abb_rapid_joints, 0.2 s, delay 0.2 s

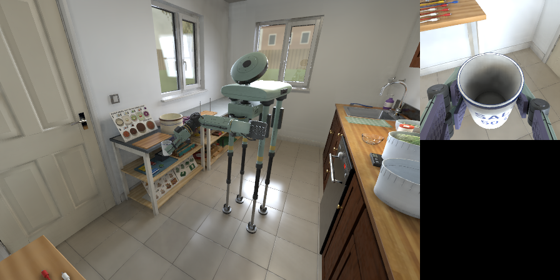R joints -54 108 75 132 126 73 99, 757 -133 1025, 85 -15 -50, -17 -99 0, 51. Torso joints 603. Base. Camera 1255 638 1467, -68 -61 -41, -66 75 -1
MoveAbsJ [-53.5,107.9,74.8,131.9,125.7,72.9,98.8], vmax, fine, tool0;
g_MoveTo 51.4;
Set_torso [603.5];
Set_base [0.0,0.0,0.0];

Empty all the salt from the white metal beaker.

MoveAbsJ [-53.4,108.0,74.9,131.8,125.7,73.0,98.7], vmax, fine, tool0;
g_MoveTo 38.2;
Set_base [20.1,-10.2,4.1];
